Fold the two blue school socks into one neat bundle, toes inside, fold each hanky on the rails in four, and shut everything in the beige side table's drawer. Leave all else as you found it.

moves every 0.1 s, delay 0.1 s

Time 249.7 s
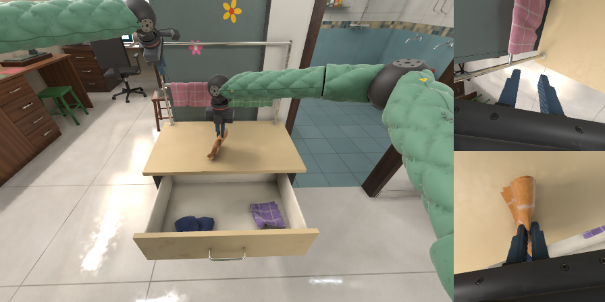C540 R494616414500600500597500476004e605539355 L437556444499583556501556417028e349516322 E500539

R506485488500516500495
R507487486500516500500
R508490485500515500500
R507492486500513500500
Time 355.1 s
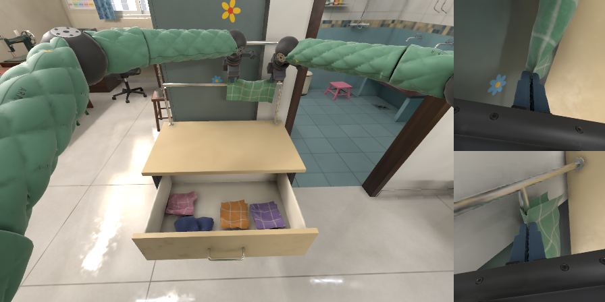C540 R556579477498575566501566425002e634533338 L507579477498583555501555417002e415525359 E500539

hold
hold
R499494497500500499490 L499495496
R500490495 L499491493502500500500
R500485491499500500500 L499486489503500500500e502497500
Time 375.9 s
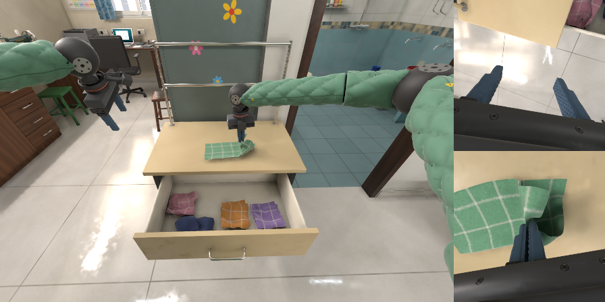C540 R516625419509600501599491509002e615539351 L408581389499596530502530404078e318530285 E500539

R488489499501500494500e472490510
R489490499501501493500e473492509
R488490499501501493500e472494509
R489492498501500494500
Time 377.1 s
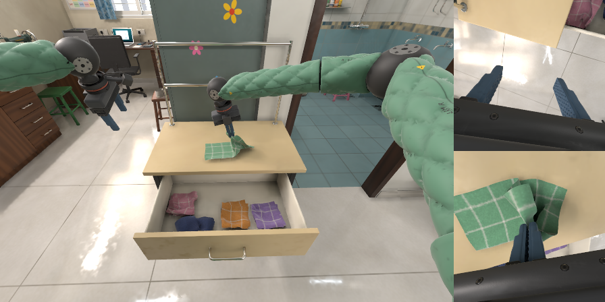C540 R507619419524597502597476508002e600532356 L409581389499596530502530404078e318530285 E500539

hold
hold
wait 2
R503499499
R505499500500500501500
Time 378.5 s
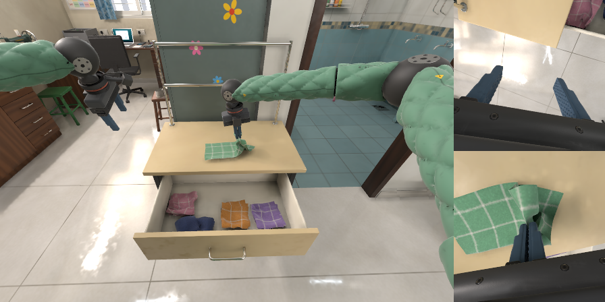C540 R516623421513599501599487509002e612538352 L408581389499596530502530404078e318530285 E500539

R512507500499500505500
R512507501499500505500
R512507501500500504500
R512508501500500503500
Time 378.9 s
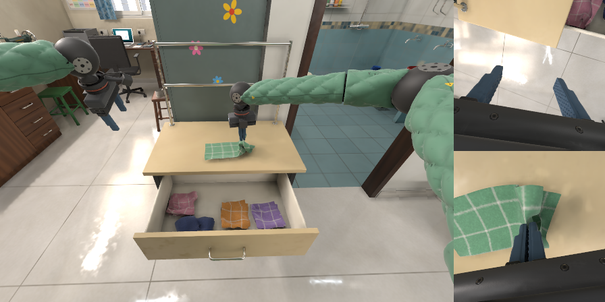C540 R520627421506600501599494509002e618541350 L408581389499596530502530404078e318530285 E500539

R511510501500500503500
R510511501500500503500
R510511500500500503500
R510510500500500503500e502510500
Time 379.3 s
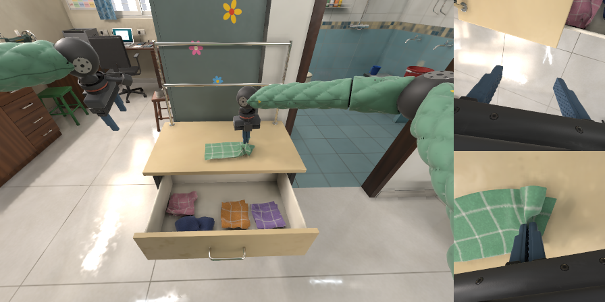C540 R524632422503600500600497509002e622545348 L408581389499596530502530404078e318530285 E500539

R509510499500500503500
R508511498
R507510496500500501500
R506508496
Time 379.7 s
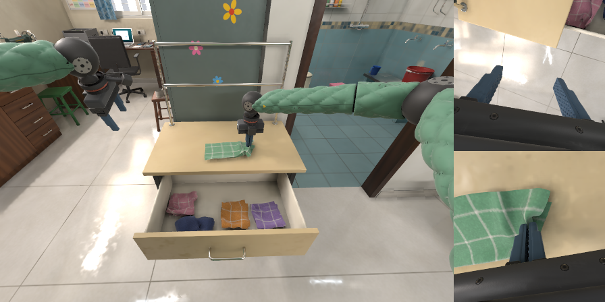C540 R527637421500600500600500509002e625548347 L408581389499596530502530404078e318530285 E500539

R505506496
R503504496500500500510
R503501498500500500508
R503499499500500500518
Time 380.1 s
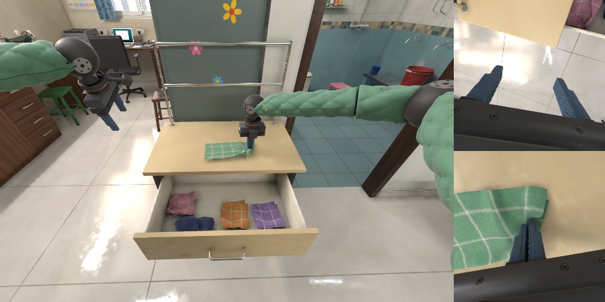C540 R529639420500600500600500509012e626549346 L408581389499596530502530404078e318530285 E500539

R505498499
R506498499500500500520
R507499500
R506499500500500500510
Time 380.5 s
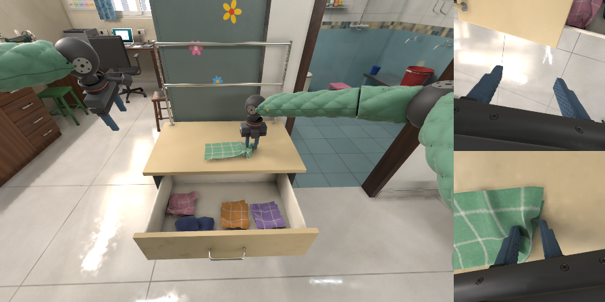C540 R531639421500600500600500509030e628549346 L408581389499596530502530404078e318530285 E500539

R507499500
R507498499500500500506
R506498499
R504497499
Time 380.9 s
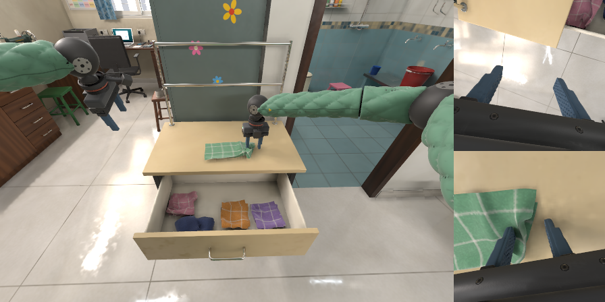C540 R533639421500600500600500509046e629549345 L408581389499596530502530404078e318530285 E500539

R503495500
R501491499
R500487499
R499483499
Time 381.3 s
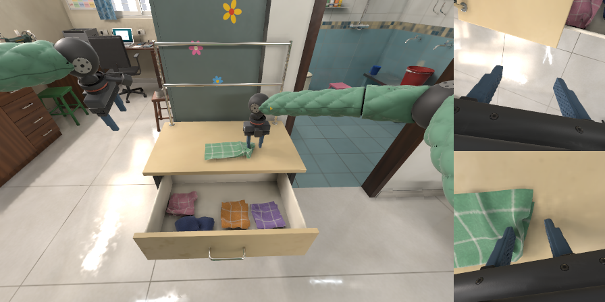C540 R533636421500600500600500509046e630548344 L408581389499596530502530404078e318530285 E500539

R497483499
R496484498
R497488498
R499491499
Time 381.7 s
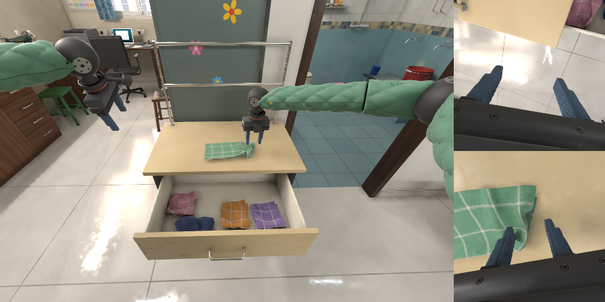C540 R532630421500600500600500509046e629545344 L408581389499596530502530404078e318530285 E500539

R500495499
Re493500504
hold
hold
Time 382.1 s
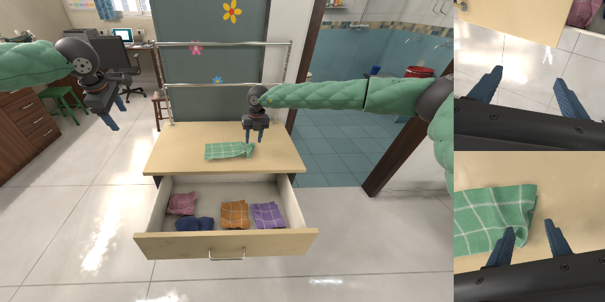C540 R531629421500600500600500509046e629543344 L408581389499596530502530404078e318530285 E500539

R499499495
R497499490500502500500
R495499484500503500500
R494499481500504500497
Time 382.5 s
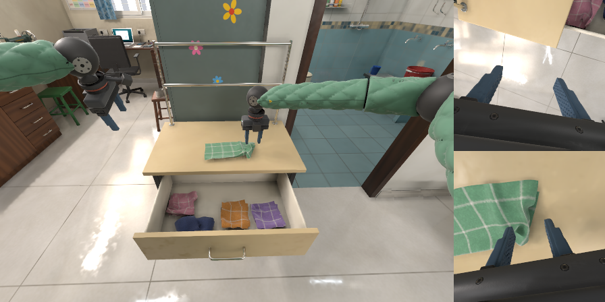C540 R530629417500600500600500507046e630543344 L408581389499596530502530404078e318530285 E500539

R494500481500504501500
R494500482500505501500
R496501484500505500500
R496502485500504500497
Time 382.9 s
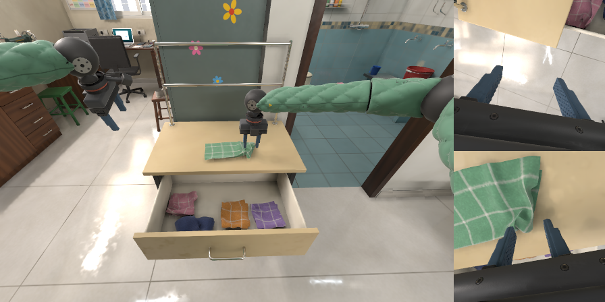C540 R527630410500600500600500500043e631543343 L408581389499596530502530404078e318530285 E500539

R497508487500503500500
R498514489500503500500
R499517494e493509505
R500516497500501500500
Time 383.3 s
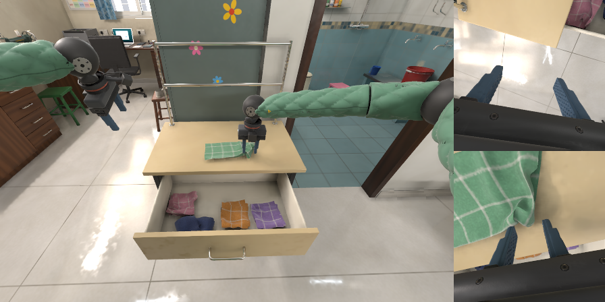C540 R526635406500600500600500496040e631545343 L408581389499596530502530404078e318530285 E500539

R501512498
R501509498
hold
hold
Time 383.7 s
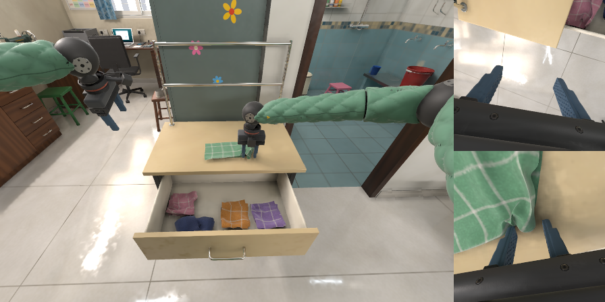C540 R526640406500600500600500496040e631547344 L408581389499596530502530404078e318530285 E500539

hold
R501499499500500500492
hold
hold
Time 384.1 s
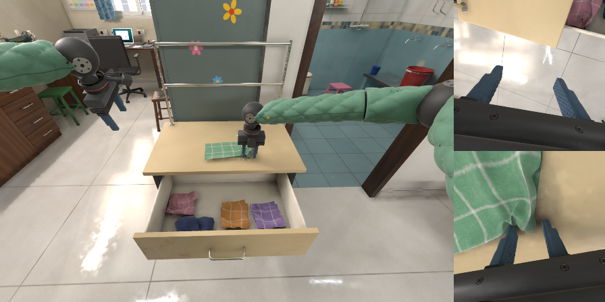C540 R526640406500600500600500496032e631547344 L408581389499596530502530404078e318530285 E500539

hold
R501499499500500500492
hold
hold
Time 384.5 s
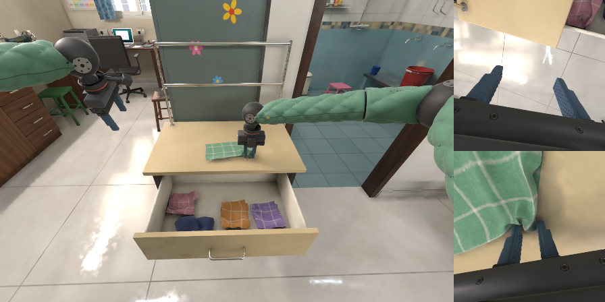C540 R526640406500600500600500496024e631547344 L408581389499596530502530404078e318530285 E500539

hold
R501498499500500501490
R502498499500500501490
R502499499500500500494
R502499499
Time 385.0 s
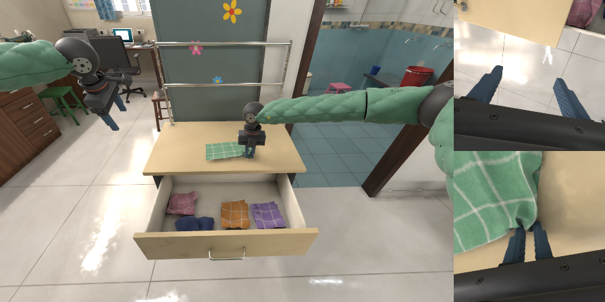C540 R526640406499600500600500496006e631547344 L408581389499596530502530404078e318530285 E500539

R502499500500500500495
hold
R502498499
R502498499
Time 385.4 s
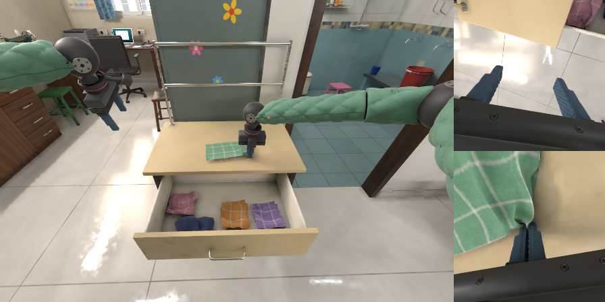C540 R527640406500600500600500496002e631547344 L408581389499596530502530404078e318530285 E500539

R503499499
hold
hold
R501498499
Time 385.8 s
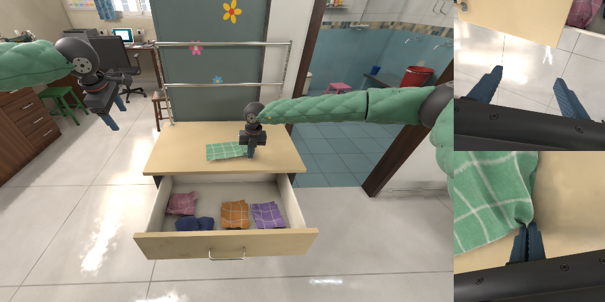C540 R527640406500600500600500496002e632547343 L408581389499596530502530404078e318530285 E500539

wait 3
R503496498
R505493498501498500500
R507491497501496500500
R508491497500496500500
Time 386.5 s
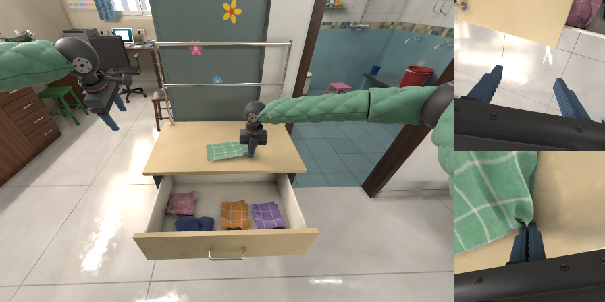C540 R529638406500600500600500498002e633546342 L408581389499596530502530404078e318530285 E500539

R509494496500495500500
R510497496500494500500
R511499496500494500500
R512499495500494500500
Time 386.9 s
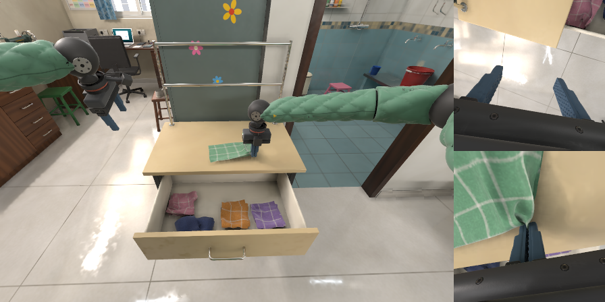C540 R532637405500600500600500506002e637546340 L408581389499596530502530404078e318530285 E500539

R511499495500495500500
R508499496500496500500
R505499497
hold
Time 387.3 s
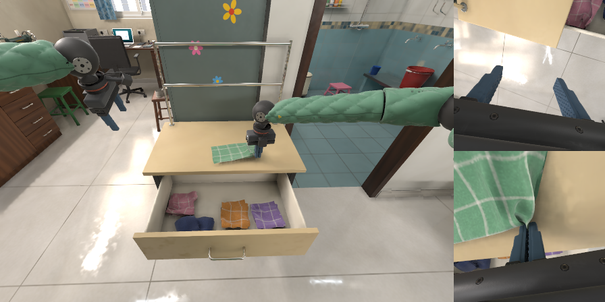C540 R535637403500600500599500512002e639546338 L408581389499596530502530404078e317530285 E500539

hold
hold
L506500499
L511502499500500500495
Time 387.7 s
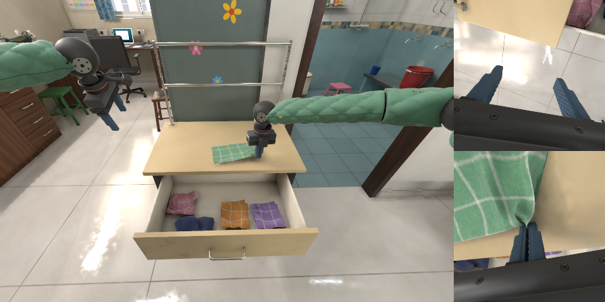C540 R536637403500600500599500512002e639546338 L409581389499596530502530404078e318530285 E500539

L517506500499500500500e510493518
L522509501498500500489
L528512501498500500500
L531513501498500500493
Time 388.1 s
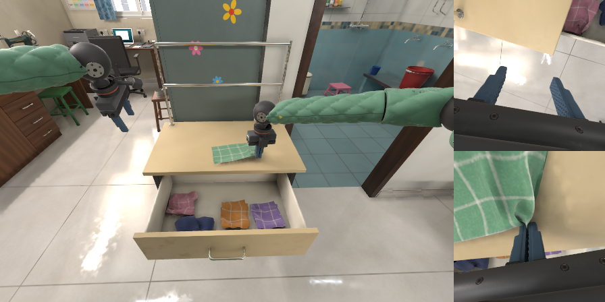C540 R536637403500600500599500512002e639546338 L417586390499596527502527404067e322528292 E500539

L533515501497500500500
L533515502497500500493e520496533
L533515502497500499500e522496533
L534515502498500499494e523497533
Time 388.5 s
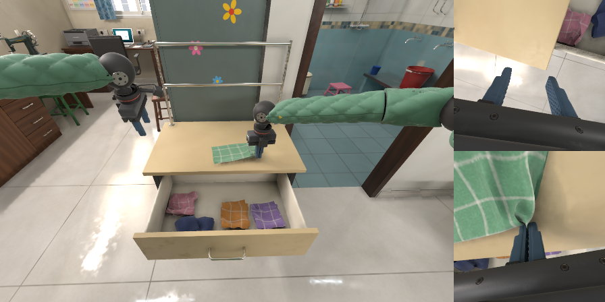C540 R536637403500600500599500512002e639546338 L430593391500597523502523403053e329526303 E500539

L534515502498500500500e524499533
L533516502497500500493e525501533
L533516502497500500500e526502533
L533516502498500500494e526503532
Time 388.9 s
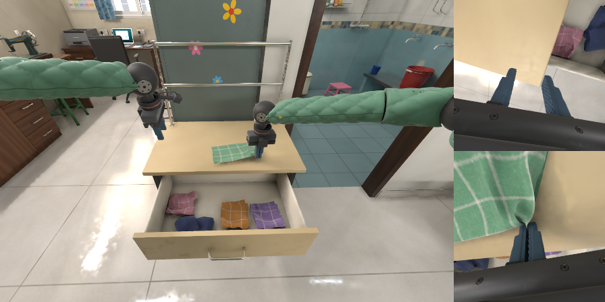C540 R535637403500600500599500512002e639546338 L444600392500598519502519402040e338525315 E500539

L533516502498501500500e528504532
L532516503497500500493e528505531
L532516503497500500500e528506530
L532516503497500499494e529508529
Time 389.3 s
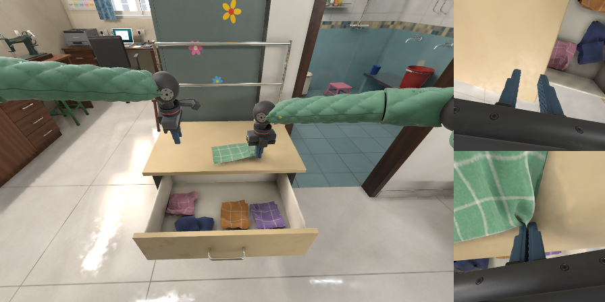C540 R535637403500600500599500512002e639546338 L457608394499599515502515401027e348526326 E500539

L533516504497500499500e531508529
L535516504497500500494
L535515505497500500500
L536515505497500500494
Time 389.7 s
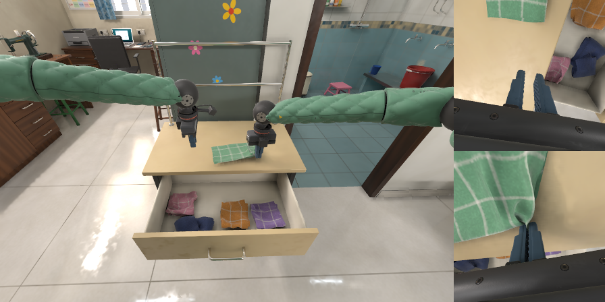C540 R535637403500600500599500512002e639546338 L471614396500599511502511401015e360528337 E500539

L534516505497500500500e535513527
L533516505497500499500e533512524
L530518504497500499500
L527519503497500500491
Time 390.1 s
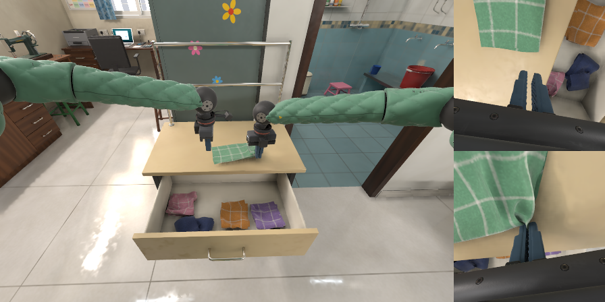C540 R535637402500600500599500512002e639546337 L485622398500600506502506400009e373532346 E500539

L522521502497500500500
L517523501497500499500
L512524500e519520512
L508523500499500500500e517516510
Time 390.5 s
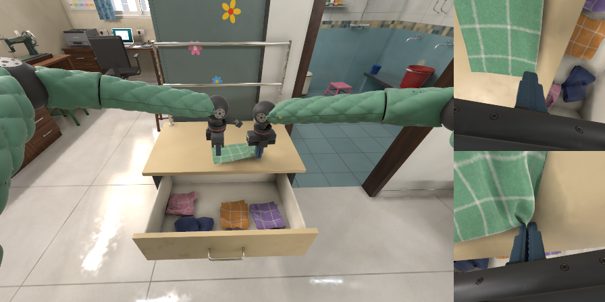C540 R535637402500600500599500512002e638546337 L492633399500600501502501400000e381539351 E500539

L506518500
L503513499
L500506499
L499501499
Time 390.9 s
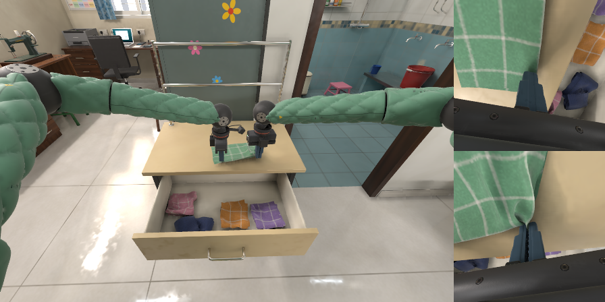C540 R535637402500600500599500512002e638546337 L494639399500600501502501400000e384541352 E500539

hold
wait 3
L498499499
L497499499
hold
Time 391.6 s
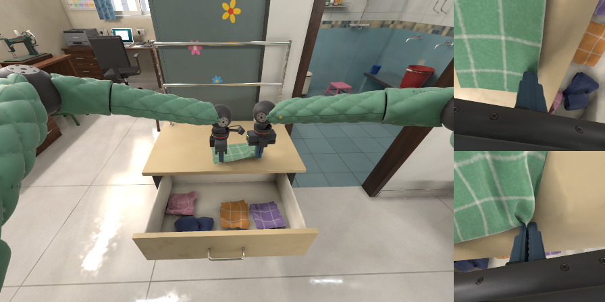C540 R535637402500600500599500512002e638546337 L494639399500600501502501400000e383542352 E500539

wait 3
L500500499
hold
L499501499
L499501499
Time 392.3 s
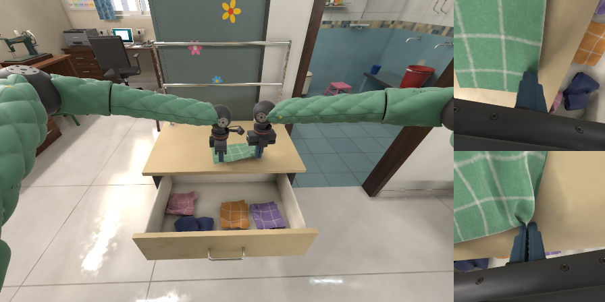C540 R535637402500600500599500512002e639546337 L494639399500600501502501400000e383542352 E500539

L499501499
hold
hold
L500499499
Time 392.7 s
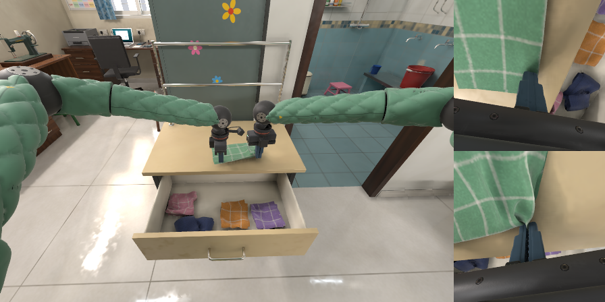C540 R535637402500600500599500512002e639546337 L494640399500600501502501400000e383542352 E500539

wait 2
R500499499500499500500 L499499499
R503499499 L499500499
R505499499500499500500
R505499499 L499500499
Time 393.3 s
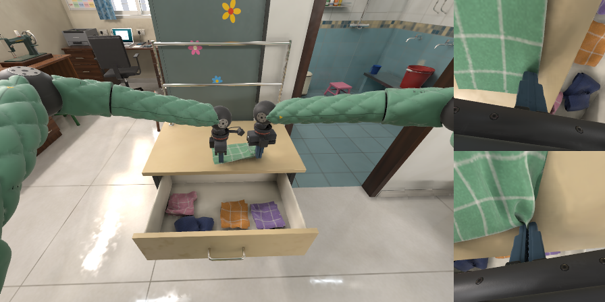C540 R536637402500600500599501513002e640546337 L494640399500600501502501400000e383543352 E500539

R505499500500499500500
R505498500500498500500 L499500499
R505498500
R505498500 L499500499499500500500
